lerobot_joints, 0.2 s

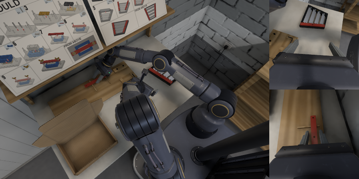R joints -9 86 0 28 26 60 -86, 698 76 853, 9 69 -72, 99 -13 -1, 35. L joints -30 34 -9 116 61 29 65, 399 -73 977, 9 -70 -71, -99 -12 0, 110. Torso joints 528. Base. Camera 146 322 1755, 32 -36 -88, -70 -71 4
{"right_j1.pos": -8.8, "right_j2.pos": 86.0, "right_j3.pos": 0.2, "right_j4.pos": 27.6, "right_j5.pos": 25.9, "right_j6.pos": 59.7, "right_j7.pos": -86.4, "right_grip.pos": 32, "left_j1.pos": -29.5, "left_j2.pos": 33.5, "left_j3.pos": -8.8, "left_j4.pos": 116.4, "left_j5.pos": 61.2, "left_j6.pos": 29.3, "left_j7.pos": 64.6, "left_grip.pos": 100, "t1.pos": 527.5, "forward.pos": 0.0, "left.pos": 0.0, "turn_left.pos": 0.0}

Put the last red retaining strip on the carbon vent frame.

{"right_j1.pos": -8.8, "right_j2.pos": 85.4, "right_j3.pos": 0.2, "right_j4.pos": 29.0, "right_j5.pos": 26.0, "right_j6.pos": 58.7, "right_j7.pos": -86.6, "right_grip.pos": 0, "left_j1.pos": -29.5, "left_j2.pos": 33.5, "left_j3.pos": -8.8, "left_j4.pos": 116.4, "left_j5.pos": 61.2, "left_j6.pos": 29.3, "left_j7.pos": 64.6, "left_grip.pos": 100, "t1.pos": 527.6, "forward.pos": 0.0, "left.pos": -0.1, "turn_left.pos": 0.0}
